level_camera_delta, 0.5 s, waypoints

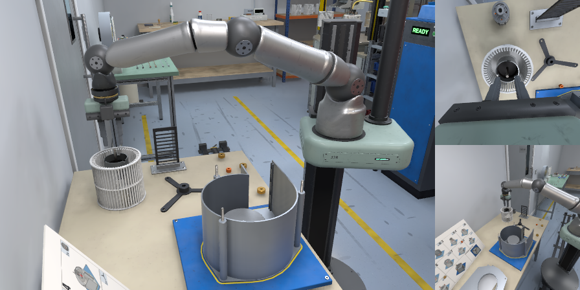R -301 397 900, 0 100 0, 97 0 23, 30. Base. Camera 586, -1 42 91, 100 2 0

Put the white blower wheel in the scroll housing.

R500540501500501500500 B500500500
